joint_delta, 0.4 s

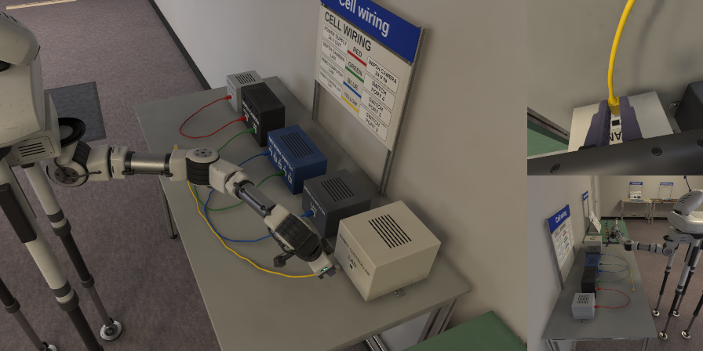R joints 15 85 81 63 -52 -88 -75, 804 -471 60, 50 -1 -87, 1 100 0, 14. Torso joints 616. Base. Camera 376 -1055 999, 29 70 -66, 92 -38 0

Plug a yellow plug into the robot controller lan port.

R510495502470508513499486 T501
